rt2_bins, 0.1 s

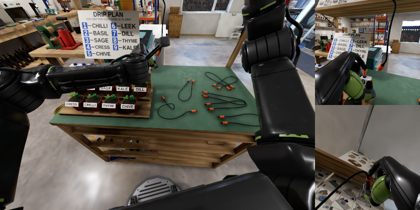R 609 -200 734, 100 0 0, 0 0 100, 1, tips 18 34 106, 18 57 108, 6 44 65, -10 42 57, -21 41 52. L 569 -92 279, 58 -53 -62, -81 -36 -45, 19, tips 16 -23 106, 17 -71 108, 7 -43 74, -10 -40 66, -22 -39 60. Base. Camera 101 -17 494, 65 -14 -74, -21 -98 0

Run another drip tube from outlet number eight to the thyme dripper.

0 128 128 128 128 128 128 255 128 128 128 128 128 128 128 128 128 128 128 128 128 128 128 134 125 130 133 116 128 204 128 128 128 128 128 128 128 128 128 128 128 128 128 128 128 128 128 128
